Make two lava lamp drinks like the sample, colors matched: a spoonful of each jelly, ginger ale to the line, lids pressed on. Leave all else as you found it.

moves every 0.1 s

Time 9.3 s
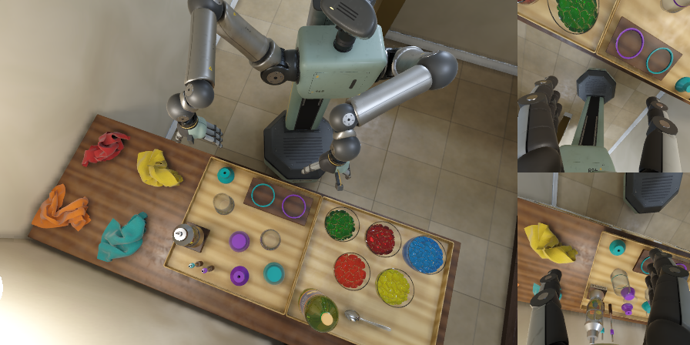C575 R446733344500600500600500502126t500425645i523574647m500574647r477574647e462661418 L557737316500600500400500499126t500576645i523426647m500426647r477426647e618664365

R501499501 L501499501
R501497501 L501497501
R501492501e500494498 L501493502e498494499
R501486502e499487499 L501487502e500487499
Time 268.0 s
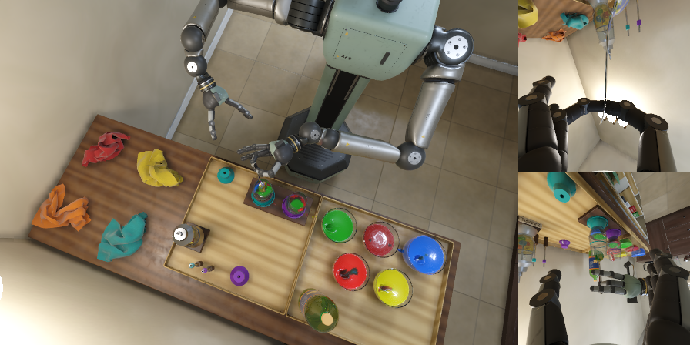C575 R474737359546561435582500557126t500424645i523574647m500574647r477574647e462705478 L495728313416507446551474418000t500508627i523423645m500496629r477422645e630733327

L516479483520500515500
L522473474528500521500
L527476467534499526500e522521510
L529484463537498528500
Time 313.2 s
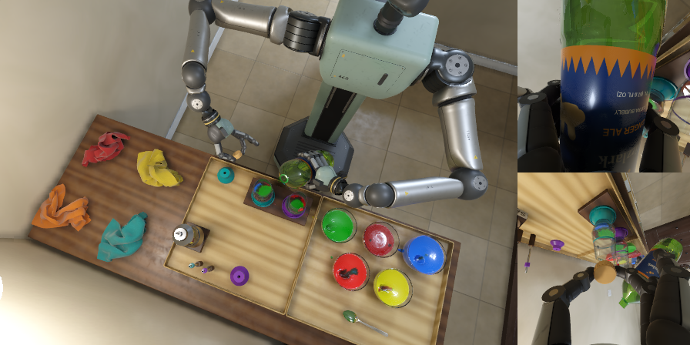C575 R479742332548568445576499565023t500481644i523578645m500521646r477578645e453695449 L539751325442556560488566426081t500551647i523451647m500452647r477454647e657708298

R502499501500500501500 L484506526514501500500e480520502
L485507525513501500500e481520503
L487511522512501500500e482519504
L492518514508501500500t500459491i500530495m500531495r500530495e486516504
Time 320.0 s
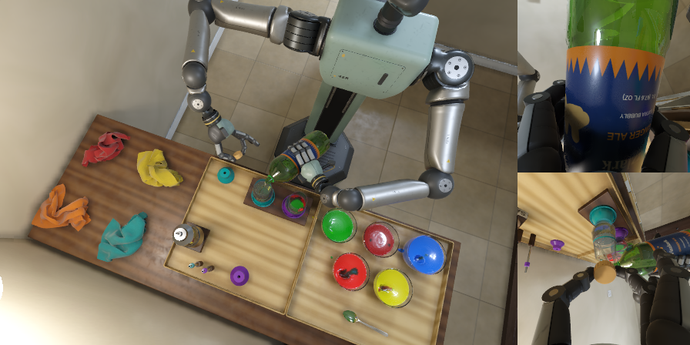C575 R480742332548568445576500565023t500481644i523578645m500521646r477578645e452694449 L535760340455538581510592462079t500556643i523458647m500460647r477461647e642721301

hold
hold
hold
hold
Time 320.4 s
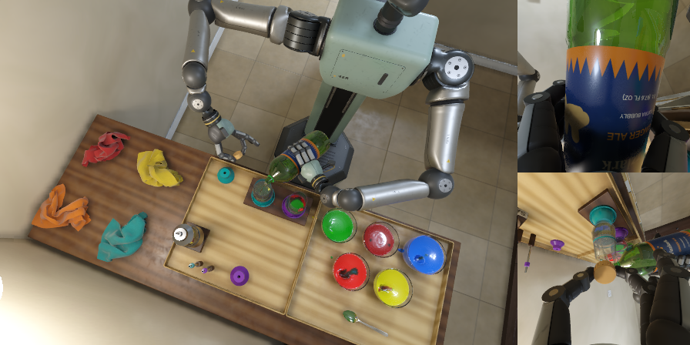C575 R480742332548568445576500565023t500481644i523578645m500521646r477578645e452694449 L535760340455538581510592462079t500556643i523458647m500460647r477461647e642721301

hold
hold
hold
hold
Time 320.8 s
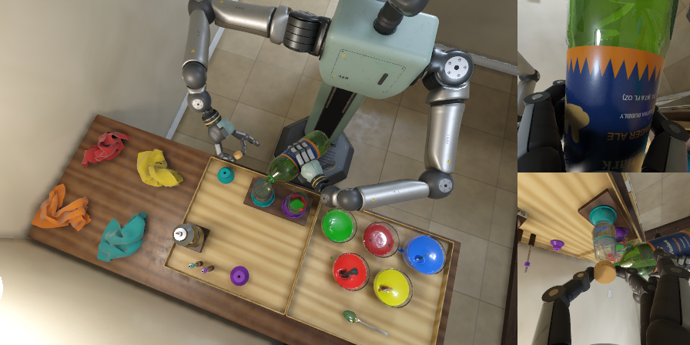C575 R480742332548568445576500565023t500481644i523578645m500521646r477578645e452694449 L535760340455538581510592462079t500556643i523458647m500460647r477461647e642721301

hold
hold
hold
hold
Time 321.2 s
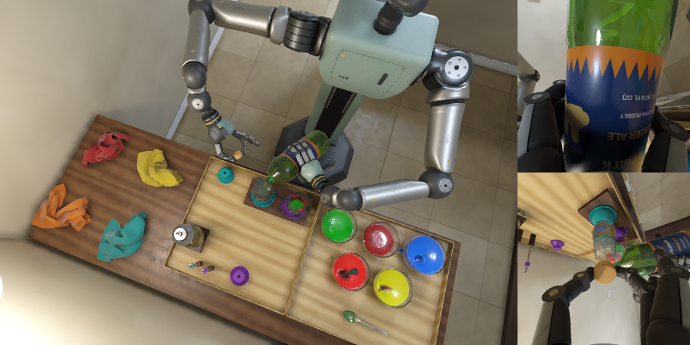C575 R480742332548568445576500565023t500481644i523578645m500521646r477578645e452694449 L535760340455538581510592462079t500556643i523458647m500460647r477461647e642721301

hold
hold
hold
hold
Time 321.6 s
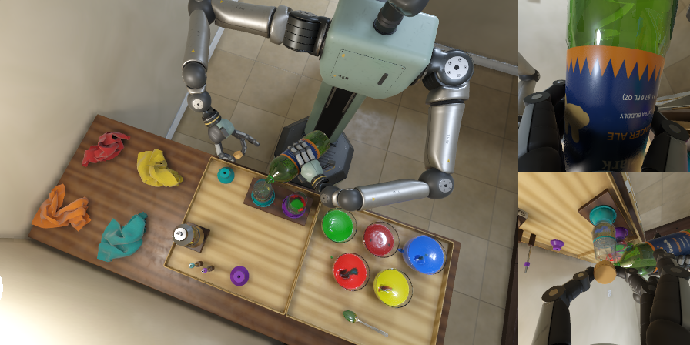C575 R480742332548568445576500565023t500481644i523578645m500521646r477578645e452694449 L535760340455538581510592462079t500556643i523458647m500460647r477461647e642721301

hold
hold
hold
L501497500498500501500
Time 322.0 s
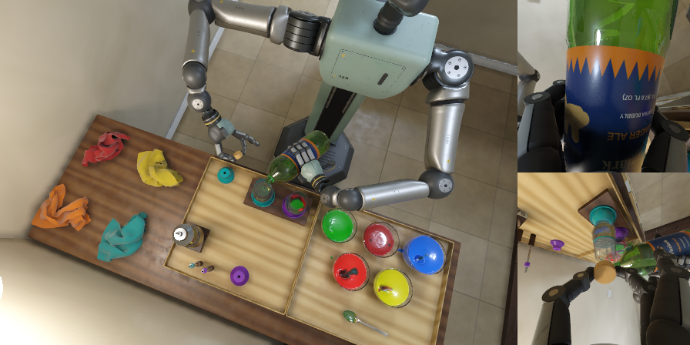C575 R480742332548568445576500565023t500481644i523578645m500521646r477578645e452694449 L535760340455538581510592462079t500556643i523458647m500459647r477461647e642721301

L501499499496500503500
L500502498492501506500
Rm500446458 L499503497490501508500
L499502497492500507500
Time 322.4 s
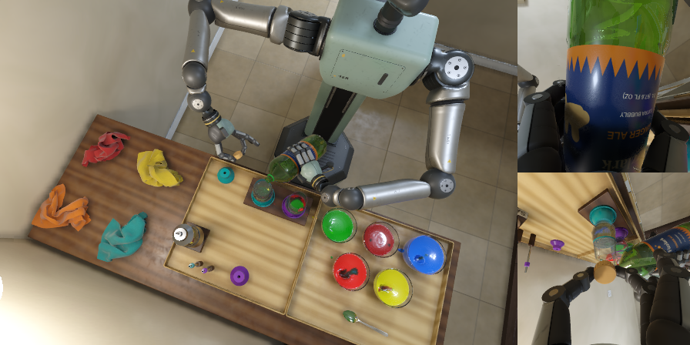C575 R480742332548568445576500565023t500481644i523578645m500521646r477578645e452694449 L533763338451541577499588453079t500556643i523458647m500459647r477461647e643722301

L500500499494500505500
L501498500
hold
hold
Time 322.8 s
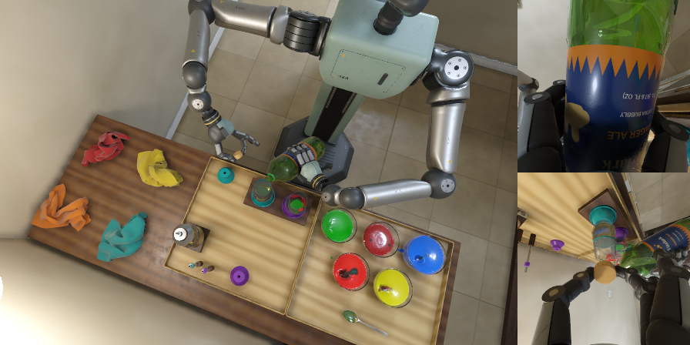C575 R480742332548568445576500565023t500481644i523578645m500521646r477578645e452694449 L533764338450541576495586450079t500556643i523458647m500459647r477461647e644722301

hold
hold
R509499498 L505493499
R517499495 L507491498
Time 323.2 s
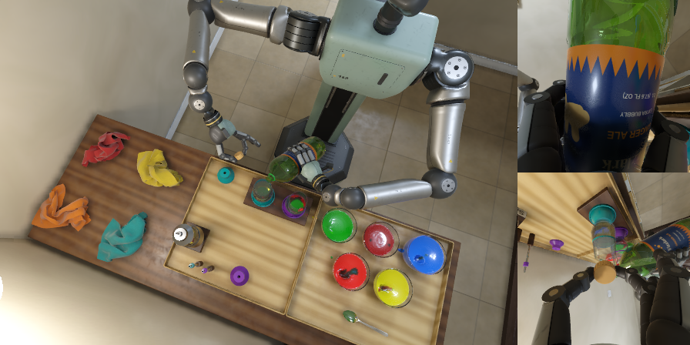C575 R482742331548568445576500565023t500481644i523578645m500521646r477578645e452694448 L533763338450541576495586450079t500556643i523458647m500459647r477461647e645722301

R528498492 L512487497499500500500e509493498
R536498488 L517485495e513491497
R542498486 L523484493e518490498
R543499486 L527485491499500499500e521490499
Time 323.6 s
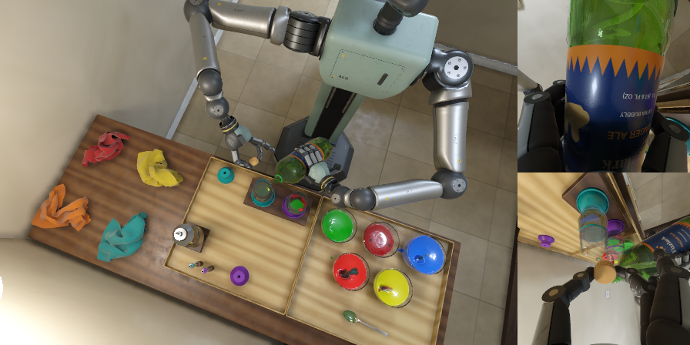C575 R494742326547569445576500565023t500481644i523578645m500521646r477578645e451690442 L539759336449541576495586449079t500556643i523458647m500459647r477461647e651720300

R542499486 L529489490e522490500
R539499487 L530492491e521490500
R531498491 L530495491e521490501
R520499495 L530498490e520491502
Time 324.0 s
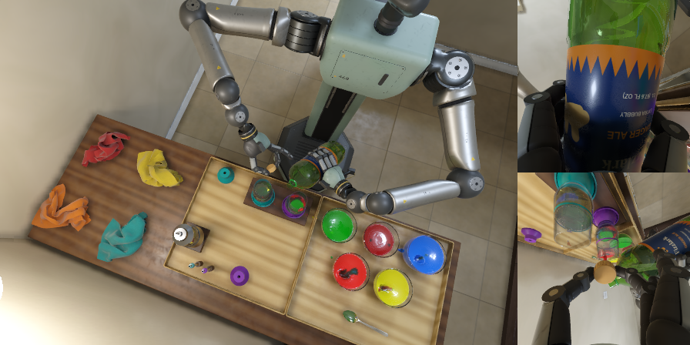C575 R511742319547569445576500565023t500481644i523578645m500521646r477578645e449684431 L553758330449541575494586449079t500556643i523458647m500459647r477461647e662717301

R510499498 L529501491e519492503
L527504492e516494503
R501498502499500499500 L523506493e512496503
L519506494e508496502
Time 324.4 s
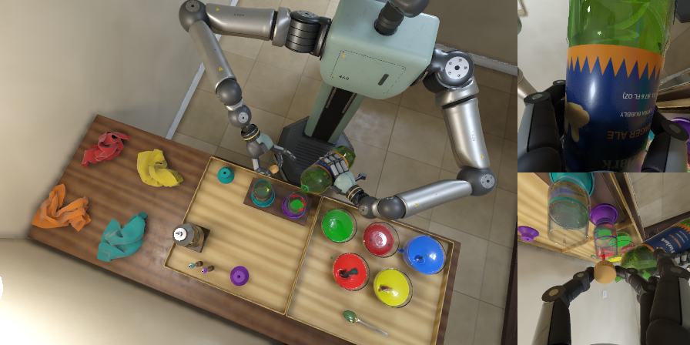C575 R512742319548568444576500565023t500481644i523578645m500521646r477578645e449683429 L563761326449541575494586449079t500556643i523458647m500459647r477461647e670716302

L514504497e505495500
L509501498e502496500
Le499496499
L502496500
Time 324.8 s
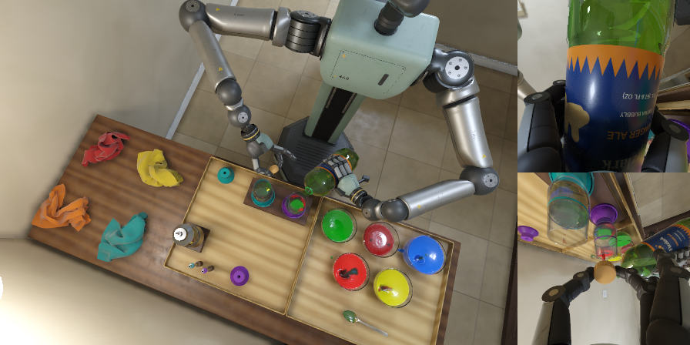C575 R512742319548568444576500565023t500481644i523578645m500521646r477578645e449683430 L566763325449541575494586449079t500556643i523458647m500459647r477461647e672716303

hold
hold
hold
hold
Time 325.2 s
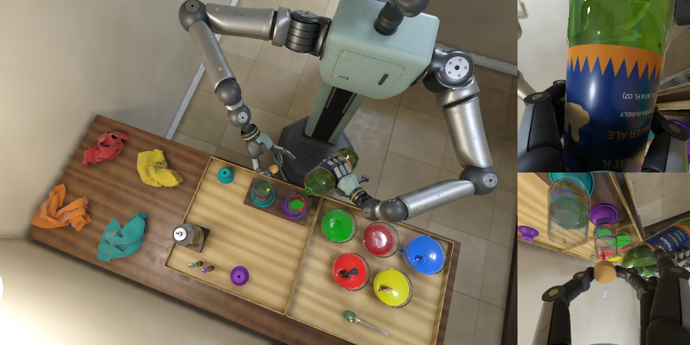C575 R512742319548568444576500565023t500481644i523578645m500521646r477578645e449683430 L566763325449541575494586449079t500556643i523458647m500459647r477461647e672716303

R501499501
hold
hold
hold
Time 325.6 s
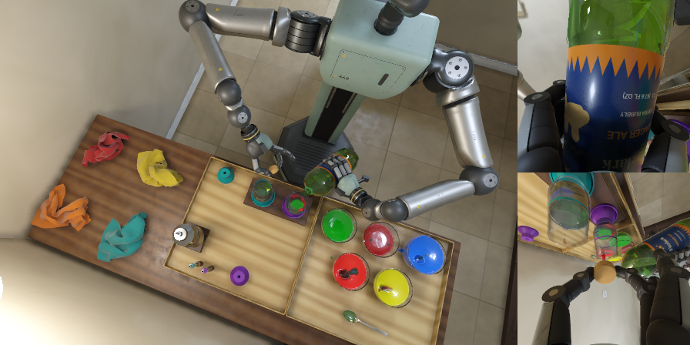C575 R512742319548568444576500565023t500481644i523578645m500521646r477578645e449683429 L566763325449541575494586449079t500556643i523458647m500459647r477461647e672716303

hold
hold
hold
hold
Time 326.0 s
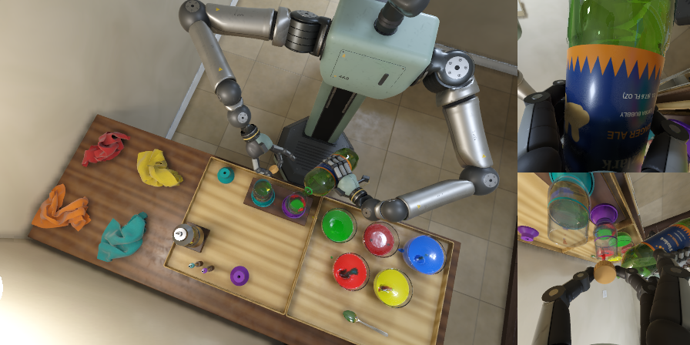C575 R512742319548568444576500565023t500481644i523578645m500521646r477578645e449683429 L566763325449541575494586449079t500556643i523458647m500459647r477461647e672716303

hold
hold
hold
hold
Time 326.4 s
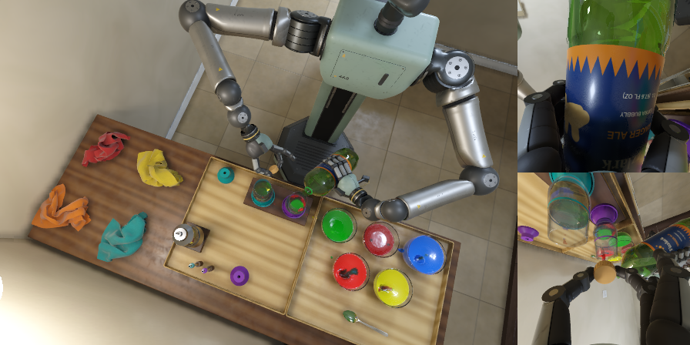C575 R512742319548568444576500565023t500481644i523578645m500521646r477578645e449683429 L566763325449541575494586449079t500556643i523458647m500459647r477461647e672716303

hold
hold
hold
hold
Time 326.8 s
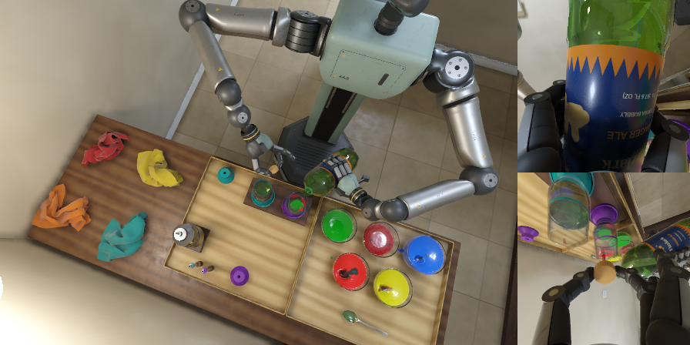C575 R512742319548568444576500565023t500481644i523578645m500521646r477578645e449683429 L566763325449541575494586449079t500556643i523458647m500459647r477461647e672716303

hold
hold
hold
hold
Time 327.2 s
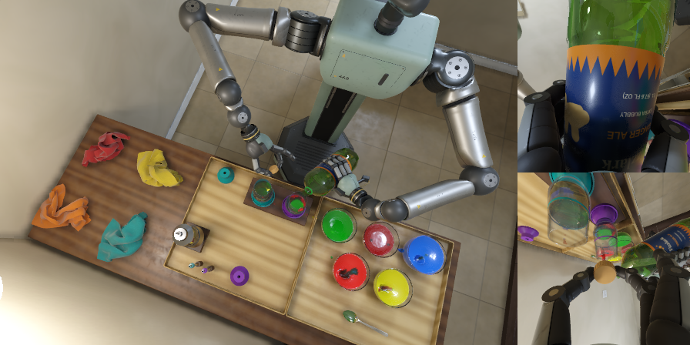C575 R512742319548568444576500565023t500481644i523578645m500521646r477578645e449683429 L566763325449541575494586449079t500556643i523458647m500459647r477461647e672716303

hold
hold
hold
hold
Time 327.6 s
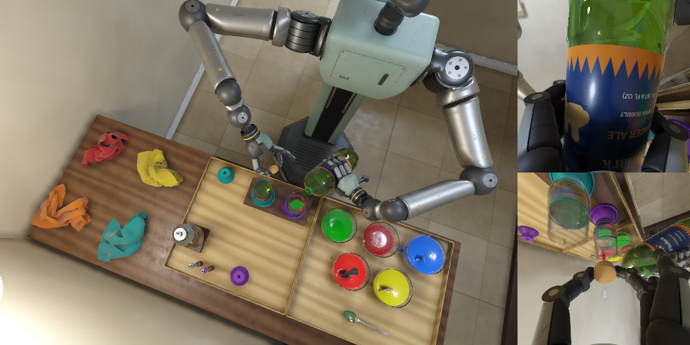C575 R512742319548568444576500565023t500481644i523578645m500521646r477578645e449683429 L566763325449541575494586449079t500556643i523458647m500459647r477461647e672716303

hold
L502495501500500498500
L503495502501500496500
L503494502503500495500
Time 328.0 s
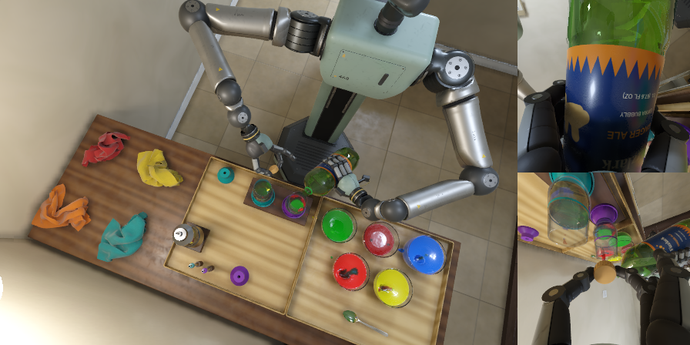C575 R512742319548568444576500565023t500481644i523578645m500521646r477578645e449683429 L566763326450541576497587451079t500556643i523458647m500459647r477461647e672716303

L503493502504500493500
L503493503505501492500
L503493503505501493500
L502492503504500493500
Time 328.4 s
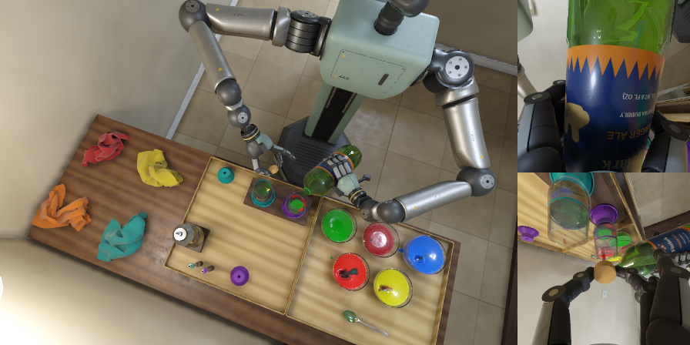C575 R512742319548568444576500565023t500481644i523578645m500521646r477578645e449683429 L567762327454540580504590458079t500556643i523458647m500459647r477461647e669715302

L502492502504500493500
L503492501503500495500
L503493501502500496500
L502493501502500496500
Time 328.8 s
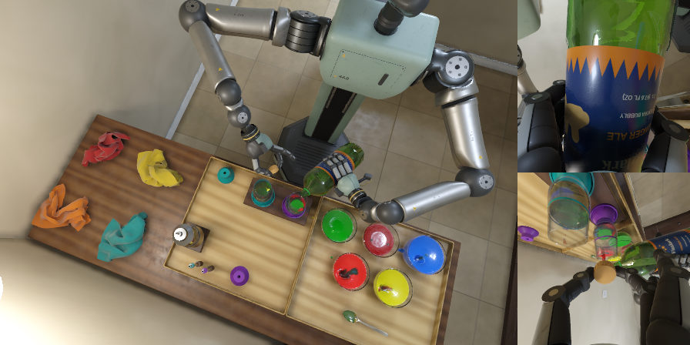C575 R512742319548568444576500565023t500481644i523578645m500521646r477578645e449683429 L567760327456538581510592462079t500556643i523458647m500459647r477461647e668715301

L502493502502500496500
L502493501501500497500
Rt500535481m500446457 L502493501501500498500
L501494501500500498500
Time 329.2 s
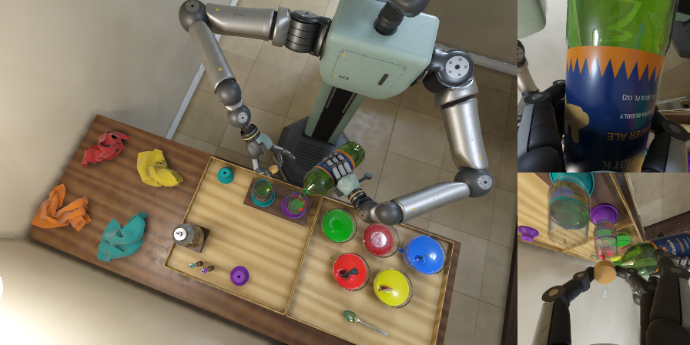C575 R512742319548568444576500565023t500480644i523578645m500521646r477578645e449683429 L567759327458537583513593465079t500556643i523458647m500459647r477461647e667714301

hold
hold
L502495500
L502495500500500498500
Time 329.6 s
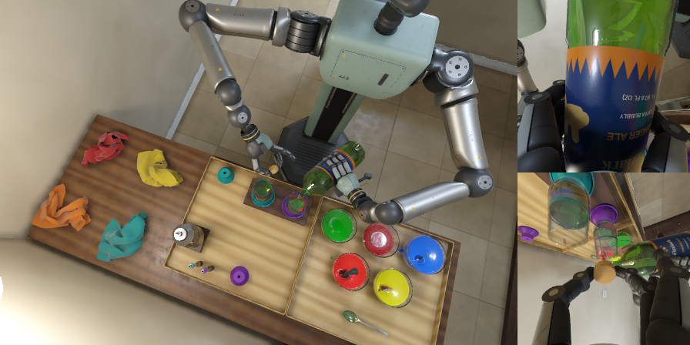C575 R512742319548568444576500565023t500480644i523578645m500521646r477578645e449683429 L567759327458537583513593465079t500556643i523458647m500459647r477461647e666714301

hold
hold
hold
L502495501
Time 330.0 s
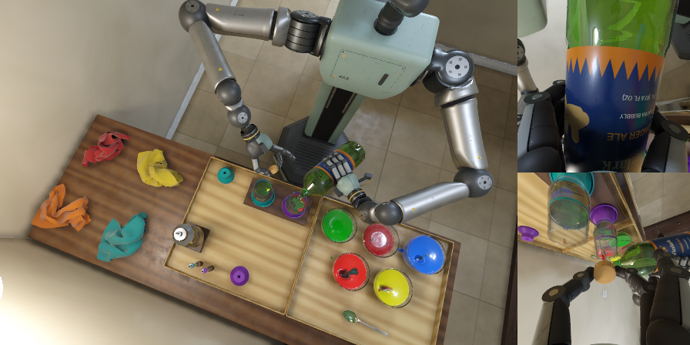C575 R512742319548568444576500565023t500480644i523578645m500521646r477578645e449683429 L567759327458537583514593465079t500556643i523458647m500459647r477461647e666714301

hold
hold
hold
L501495500500500498500
